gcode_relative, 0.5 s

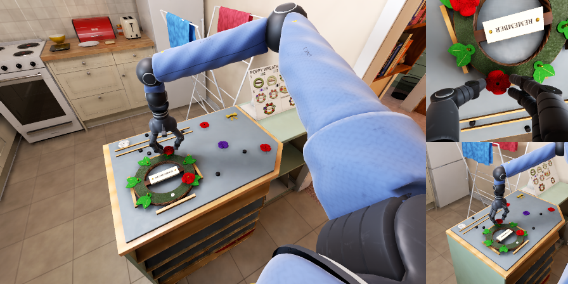R 767 -156 84, 0 0 -100, 29 96 0, 45, tips 0 -34 176, 15 34 178, -15 34 178. Base. Camera 131 -45 683, 64 -35 -68, -48 -88 0

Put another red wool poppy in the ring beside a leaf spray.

G91 G1 X-7.7 Y9.3 Z-2.8 A0.0 B0.0 C0.5 S30.2
